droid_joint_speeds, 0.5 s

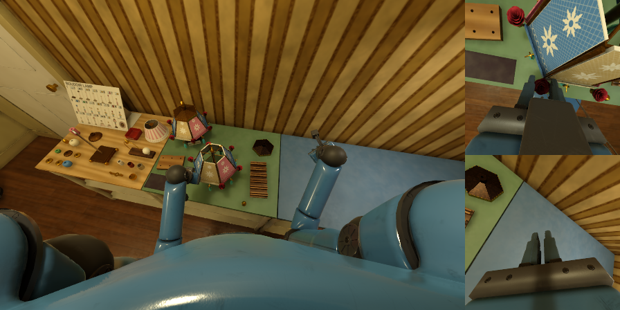R joints 28 0 128 0 -85 123, 489 -432 275, 60 -32 -74, 29 -77 57, 13. L joints -6 -10 123 3 -93 -8, 433 166 154, 34 -8 -94, -25 -97 0, 31. Torso joints 732. Base. Camera 99 -5 884, 54 -3 -84, -6 -100 0

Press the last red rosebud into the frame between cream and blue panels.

[0.00, 0.00, 0.00, 0.00, 0.00, 0.00, 0.86, 0.00, -0.01, -0.03, 0.00, 0.04, 0.00, 0.76, 0.000, 0.000, 0.000, 0.000]
